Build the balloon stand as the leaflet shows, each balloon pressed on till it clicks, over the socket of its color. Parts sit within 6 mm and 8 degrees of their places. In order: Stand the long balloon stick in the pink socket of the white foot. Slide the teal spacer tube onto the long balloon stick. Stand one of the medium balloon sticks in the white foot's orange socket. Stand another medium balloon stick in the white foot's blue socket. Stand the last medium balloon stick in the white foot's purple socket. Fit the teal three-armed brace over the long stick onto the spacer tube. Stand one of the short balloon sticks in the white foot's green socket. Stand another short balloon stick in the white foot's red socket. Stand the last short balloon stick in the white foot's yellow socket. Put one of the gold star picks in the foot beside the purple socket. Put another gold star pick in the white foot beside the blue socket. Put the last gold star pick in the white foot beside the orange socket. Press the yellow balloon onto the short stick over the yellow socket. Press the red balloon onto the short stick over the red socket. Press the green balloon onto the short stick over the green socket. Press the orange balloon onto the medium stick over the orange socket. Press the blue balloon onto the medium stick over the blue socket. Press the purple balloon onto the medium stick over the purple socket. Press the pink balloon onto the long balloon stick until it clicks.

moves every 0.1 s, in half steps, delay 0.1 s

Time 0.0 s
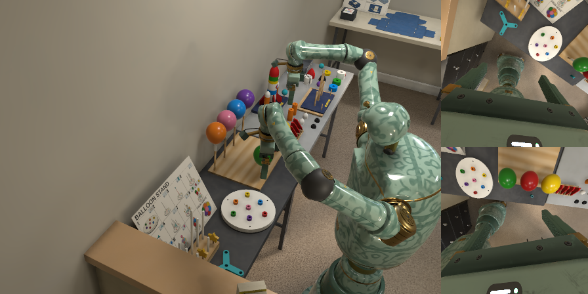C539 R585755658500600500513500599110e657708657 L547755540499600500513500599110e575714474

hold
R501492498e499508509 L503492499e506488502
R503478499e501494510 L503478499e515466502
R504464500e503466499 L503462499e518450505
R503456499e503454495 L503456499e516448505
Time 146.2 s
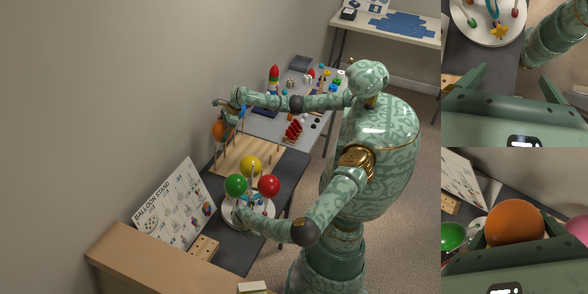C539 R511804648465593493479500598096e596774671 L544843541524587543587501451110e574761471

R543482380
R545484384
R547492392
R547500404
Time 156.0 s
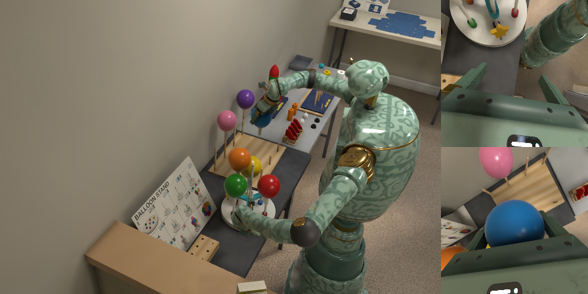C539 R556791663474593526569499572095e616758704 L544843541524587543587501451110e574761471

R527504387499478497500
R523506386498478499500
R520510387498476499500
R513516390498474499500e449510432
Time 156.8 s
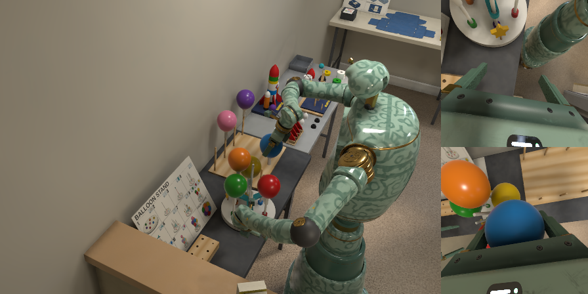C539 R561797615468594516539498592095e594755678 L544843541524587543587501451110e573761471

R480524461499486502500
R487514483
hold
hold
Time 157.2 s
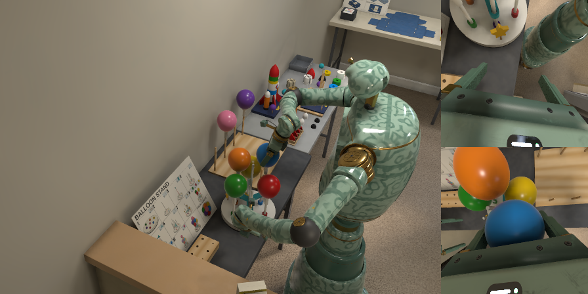C539 R557802608467593513531498595095e592763670 L544843541524587543587501451110e574761471

hold
R498502499
R497506498499498502500
R497510498
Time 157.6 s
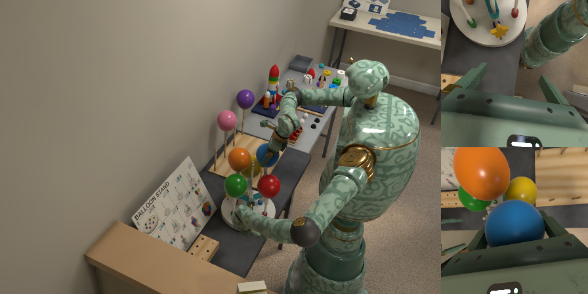C539 R557802607466593513531498595095e592764670 L544843541524587543587501451110e574761471

R497512501499500502500
R500514500
R500512500
R500508500
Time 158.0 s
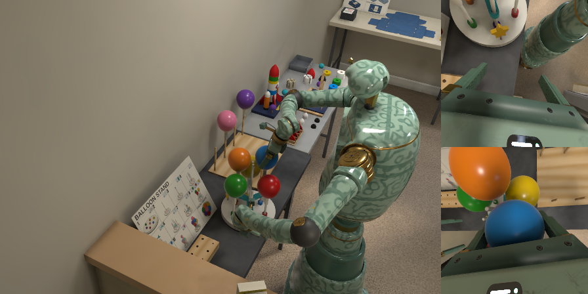C539 R556805607466593512531499595095e593767670 L544843541524587543587501451110e574761471

hold
hold
hold
R502508501
R502516501
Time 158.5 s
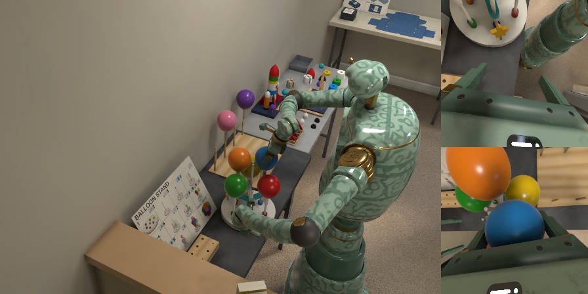C539 R556806607465593512531499595095e594768670 L544843541524587543587501451110e574761471

R502518501
R500516500e507522497
R502518501
R502524501500500500500
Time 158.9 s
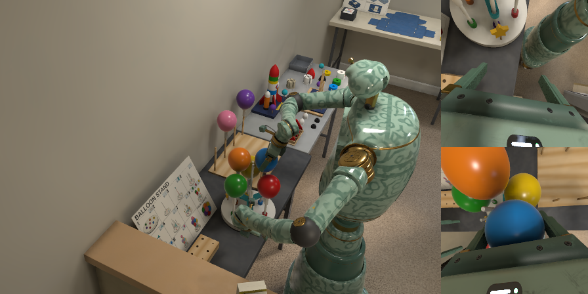C539 R556809607465593512531499595095e595771669 L544843541524587543587501451110e574761471

R500526500
R499524502
hold
hold
R499512502
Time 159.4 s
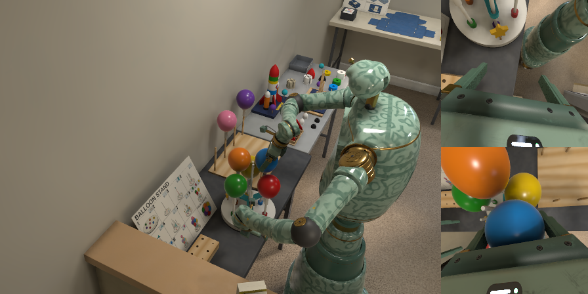C539 R556809607464593512531499595095e595771669 L544843541524587543587501451110e573761471

R499504502499500497514
R499502502
R502500501
hold
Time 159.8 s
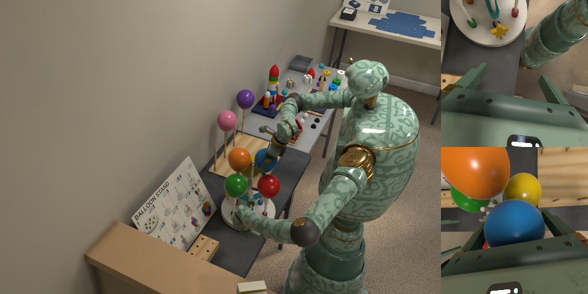C539 R556809608465593512531499595109e595771669 L543843541524587543587501451110e574761471

R503494499
R509474496
R519452493
R526436493e483438501
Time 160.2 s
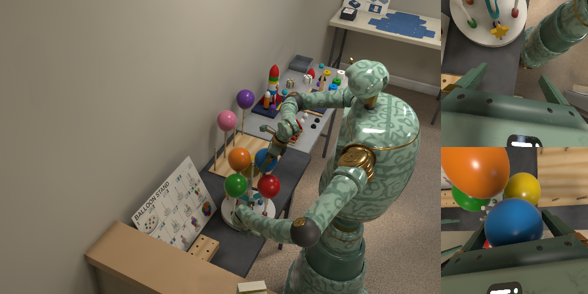C539 R557807607465593512531499595109e594768670 L544843541524587543587501451110e574761471

R528432497e485430502
R525438506e492430509
R518446521e501426524
R513456544
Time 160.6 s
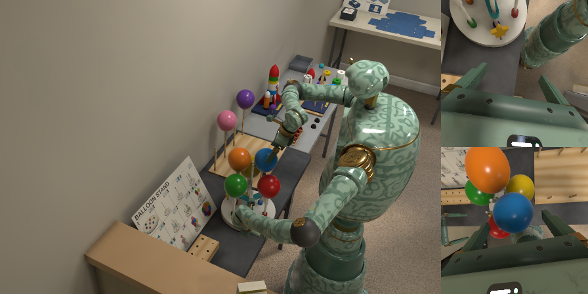C539 R562793607465593512531500595109e591754671 L544843541524587543587501451110e574761471

R509462567
R503470592e545490578
R499480610e561512591
R495490623e572528591
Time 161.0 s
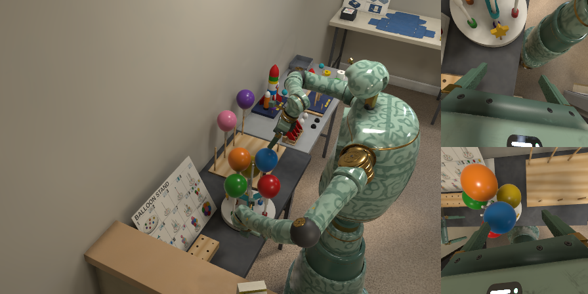C539 R564784621465593511530500595109e597745685 L544843541524587543587501451110e574761471

R493498626e579536584
R490504624e581542570
R487508625e583544560
R486514626e581542547
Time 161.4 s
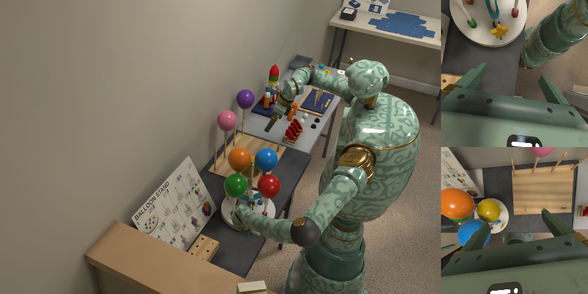C539 R563783648465593511530500595109e614753703 L544843541524587543587501451110e574761471

R486516626e578538538
R487518625e570534528
R485518623e563532521 L501500498
R484520622e550522515
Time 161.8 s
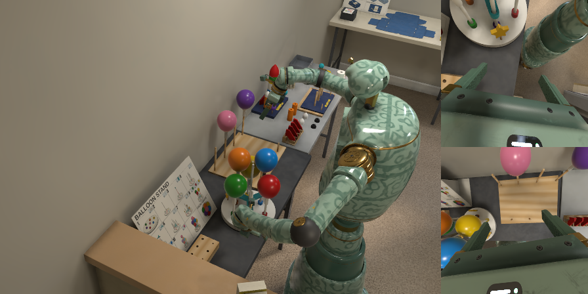C539 R560787676466593511530500595109e632762712 L544843541524587543587501451110e574761471

R483522624e541518510
R480524625
R480524625503502502500e515520498
R481526623e503522495
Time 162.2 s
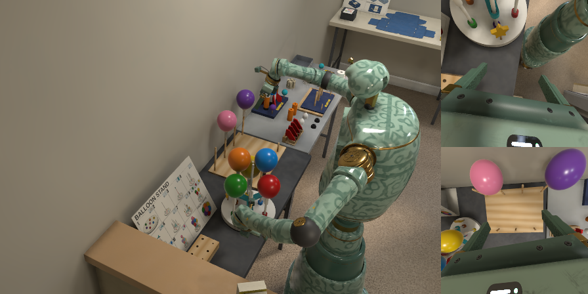C539 R557791700466594510530500595109e641766714 L544843541524587543587501451110e574760470

R479528619
R478530616
R479528608
R482522584
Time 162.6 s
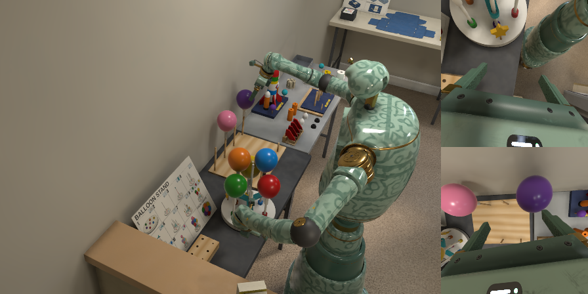C539 R553798730466594510531500595109e639769713 L544843541524587543587501451110e574761470

R488516556
R493508529
R497504508
hold
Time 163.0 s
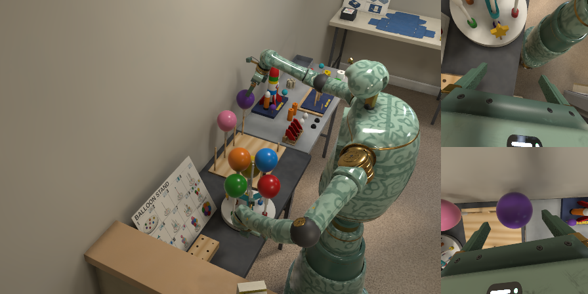C539 R551802744466594510531501595109e634768711 L544843541524587543587501451110e574761470

hold
hold
hold
R499500497
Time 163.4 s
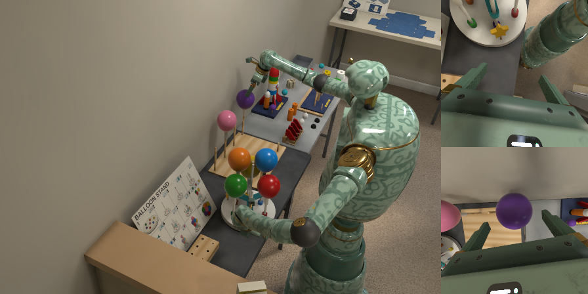C539 R550802744466593511531500595109e634768711 L544843541524587543587501451110e574761470

hold
hold
hold
R496518502
R491538504501500498500
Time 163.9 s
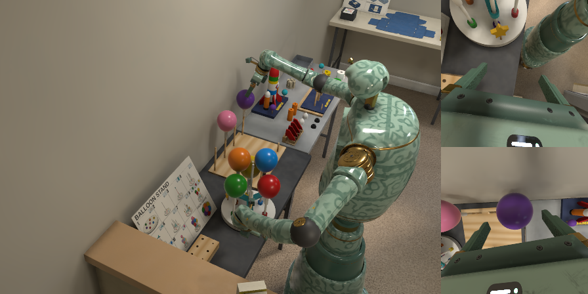C539 R550802744466593511531500595109e634769711 L544843541524587543587501451110e574761470

R485548505
R482550505498500499500
R484550506
R484546506
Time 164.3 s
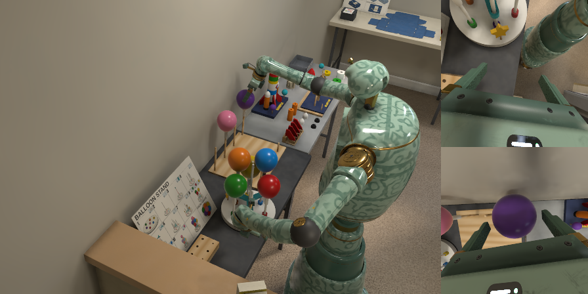C539 R547812745467594510531500595109e630771708 L544843541524587543587501451110e574761470

R485538505502500501500
R491526504
R496512502
R500502500500500500460
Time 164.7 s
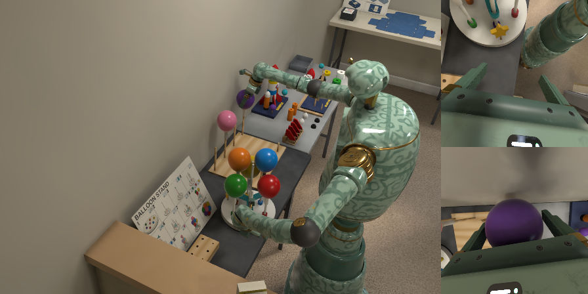C539 R544821746467594511531500595109e626773705 L544843541524587543587501451110e574761470

R500498500500500500460
R500498500500500500460
R500498500500500500490
R501496498500500500490
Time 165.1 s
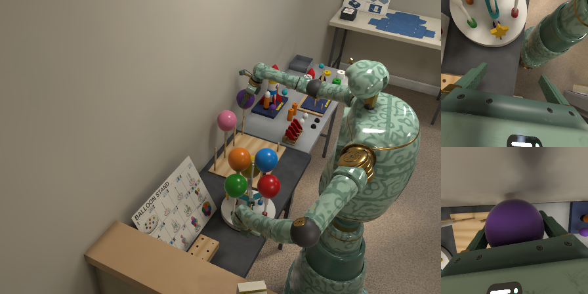C539 R544822746467594511531500595094e625773705 L544843541524587543587501451110e574761470

R501474498500500500490
R501450498
R501442491500498500500
R501446479500496500500
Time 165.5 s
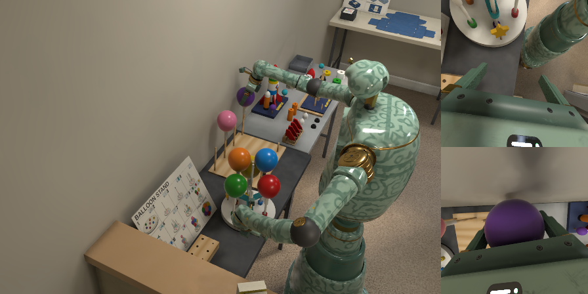C539 R544818746467594511531500595096e626771706 L544843541524587543587501451110e574761470

R500448455499490502500
R502448430499484502500
R503446409498478499500
R502446397498474499500
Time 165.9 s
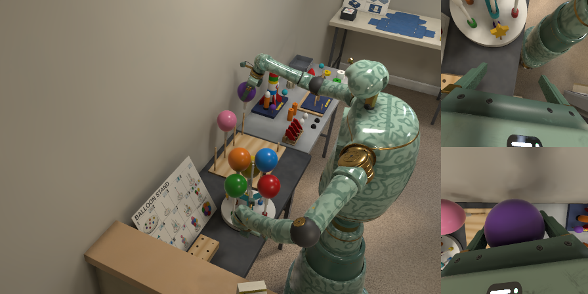C539 R544806739466594509525500597096e629770708 L544843541524587543587501451110e574761470

R501448394498474499500
R501452390498474499500
R500454388498472499500
R501454387498472499500
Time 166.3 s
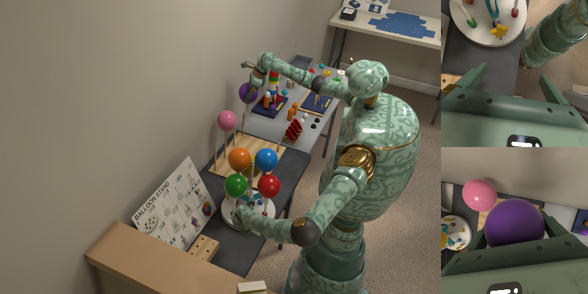C539 R544792714464593502505499600096e630769709 L544843541524587543587501451110e574761470

R500454388498474499500
R501458390498474499500
R501460387498472499500
R501460387498472499500
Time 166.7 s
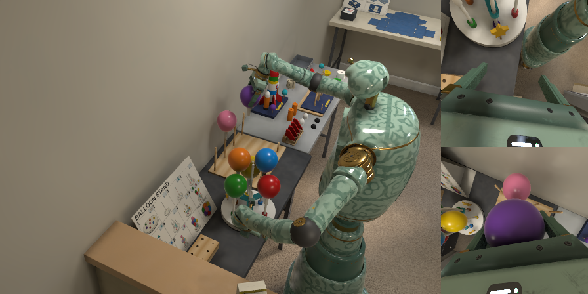C539 R543782689465593495485499599096e625765708 L544843541524587543587501451110e574761470

R501462387498472499500e453480473
R501464387498472499500e449480468
R501466387500472500500e448480462
R501470387500472500500
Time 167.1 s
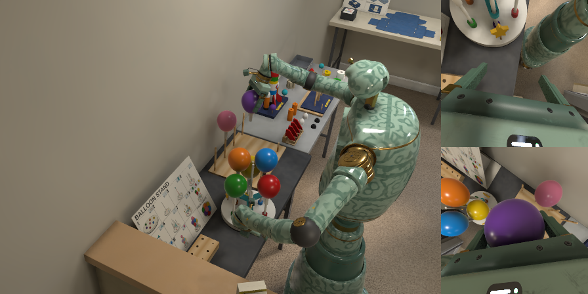C539 R543774664467594487464500593096e615760702 L544843541524587543587501451110e574761470

R501474387498470499500
R503478388498470499500
R501482390500470500500e451488443
R501486390499470502500e453496437
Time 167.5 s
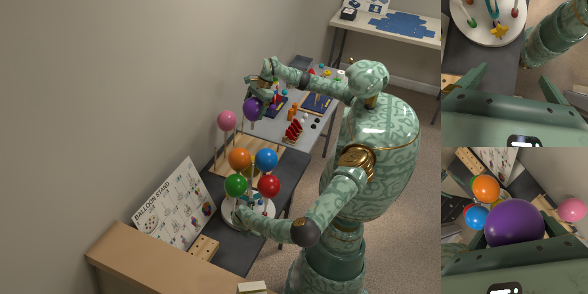C539 R543768639471594480444500583096e603754692 L544843541524587543587501451110e574761471

R503494388497468501500e457500433
R503504391498468499500e461506428
R503514395500466500500e467518425
R503526398499464502500e473528423
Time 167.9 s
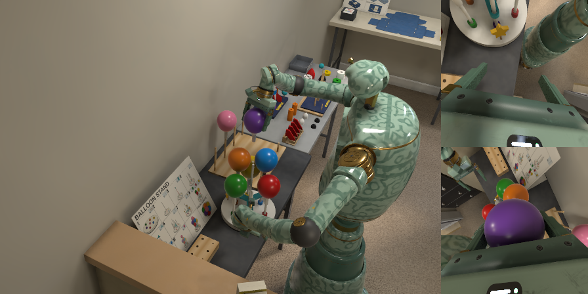C539 R543767614478594473426501567096e593754677 L544843541524587543587501451110e574761470

R505538403499464502500e482540427
R505552413497464501500e490550427
R504568427497466501500e500560433
R502580437499466502500e508566439
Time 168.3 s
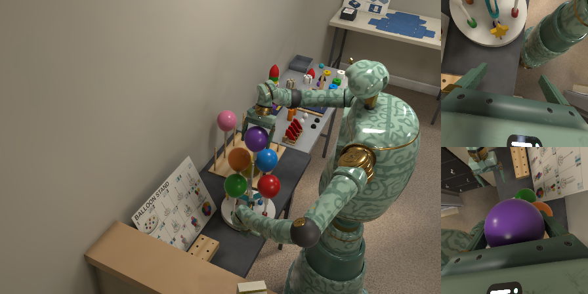C539 R544776593486594468410502543096e589762660 L544843541524587543587501451110e574761470

R502588452499468502500e515568446
R504588464499472502500e520564458
R504572479499480502500e520550472
R502552489500488500500e516534482
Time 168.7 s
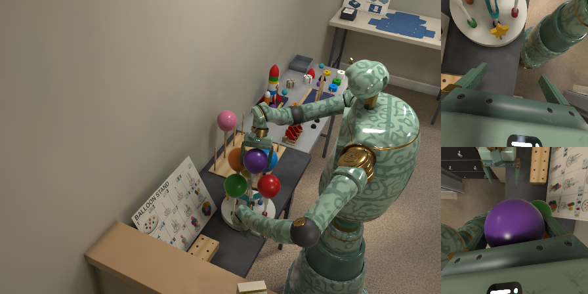C539 R544795581495593464402502520096e592776648 L544843541524587543587501451110e574761470

R499528497500494500500
R500508500
hold
hold
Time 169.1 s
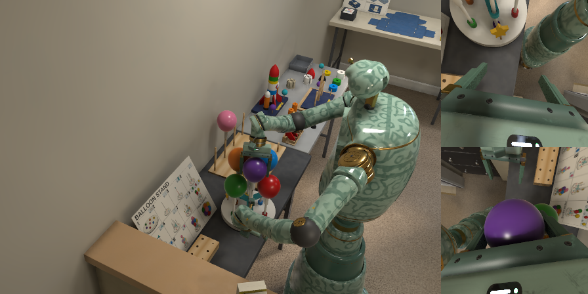C539 R545802579497593464401502514096e594781645 L544843541524587543587501451110e574761470

hold
R502498501
R501498503
R501498503
R502498501
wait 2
R501510498502500501500
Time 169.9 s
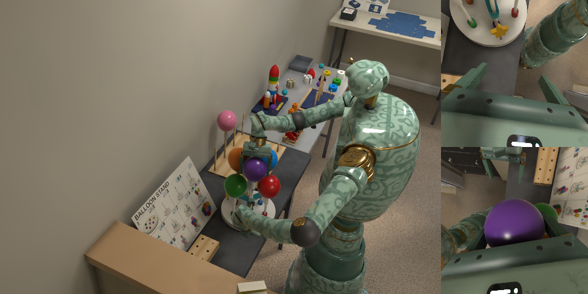C539 R545802580497593464401502514096e594780645 L544843541524587543587501451110e574761470

R501520498502500504500
R501522498
R503520499
hold
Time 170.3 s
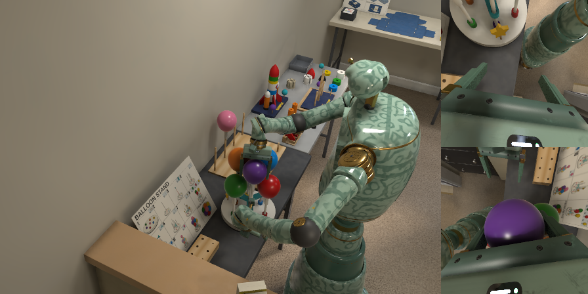C539 R545805579495594465401500514096e595783645 L544843541524587543587501451110e574761471

R500502500
R500500500
hold
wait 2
R502508501
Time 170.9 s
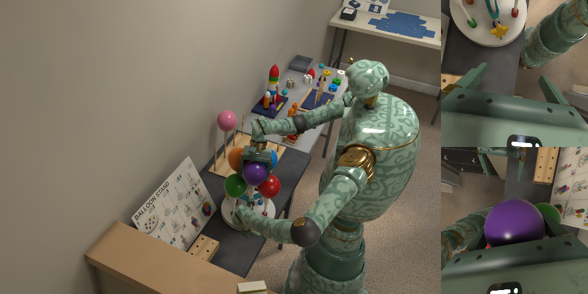C539 R545807579495594465401500514096e595784645 L544843541524587543587501451110e574761470

R502516501
R500518500
R500516500
R502518501
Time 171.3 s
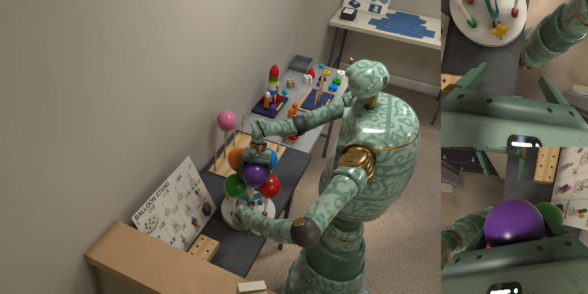C539 R545810579495593465401500514096e596785645 L544843541524587543587501451110e574761470

R500524500
R499524502501500498500
hold
hold
hold
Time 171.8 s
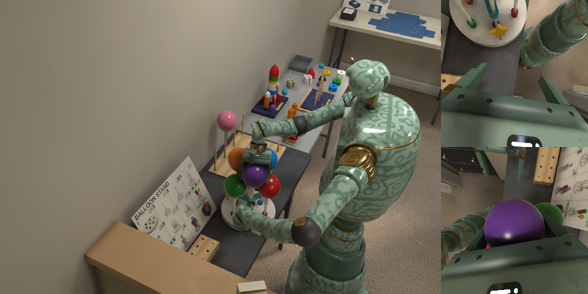C539 R545810579495593464401499513096e597785645 L544843541524587543587501451110e574761471

R499512502
R499504502501500498514
R500502500
hold
hold
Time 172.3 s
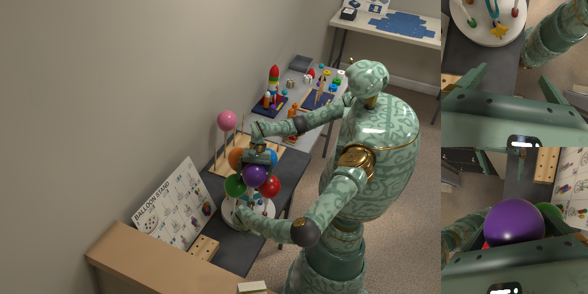C539 R545810579495593465401500513110e596785645 L544843541524587543587501451110e574761470

R503494502
R502474511
R503450521
R506434525e483466523
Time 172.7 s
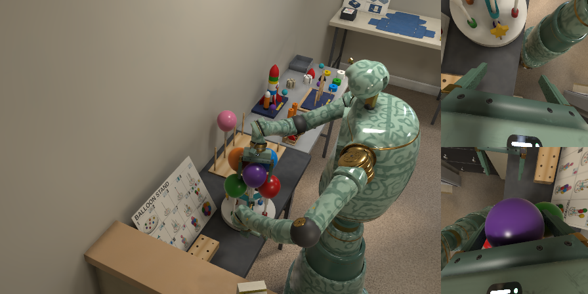C539 R545808580495593465401500513110e596784646 L544843541524587543587501451110e574761470

R507428530501502498500e481460526
R503430540501506498500
R498436548500510500500
R494448562500518500500
